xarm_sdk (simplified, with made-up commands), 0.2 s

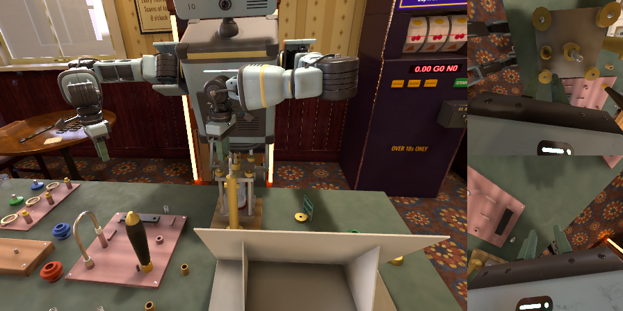R 346 -418 961, 0 0 -100, -65 -76 0, 34. L 343 1 970, 0 0 -100, 96 -28 0, 24. Base. Camera 1042 137 1346, -87 -13 -47, -12 99 -5
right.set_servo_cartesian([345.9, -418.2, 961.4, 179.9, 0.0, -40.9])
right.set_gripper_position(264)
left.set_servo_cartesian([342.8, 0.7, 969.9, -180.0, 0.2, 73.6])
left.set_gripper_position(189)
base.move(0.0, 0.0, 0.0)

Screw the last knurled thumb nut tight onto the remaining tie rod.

right.set_servo_cartesian([346.1, -417.8, 961.1, 179.9, 0.0, -40.9])
left.set_servo_cartesian([344.5, 1.5, 967.9, -180.3, -0.2, 47.6])
left.set_gripper_position(10)
base.move(0.1, 0.1, 0.0)
